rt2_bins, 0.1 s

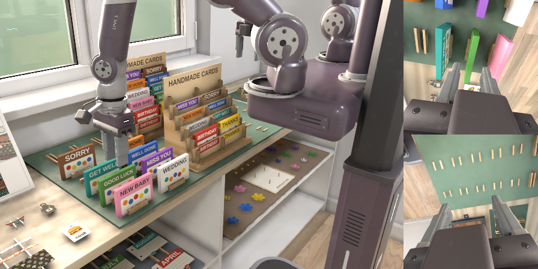R 411 -243 1021, 0 0 -100, 100 1 0, 70. L 342 422 885, 0 3 -100, -100 0 0, 36. Base. Camera -298 857 1289, 59 -69 -42, -76 -65 1

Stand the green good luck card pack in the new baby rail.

0 128 128 128 128 128 128 65 128 129 119 128 128 128 158 128 128 128
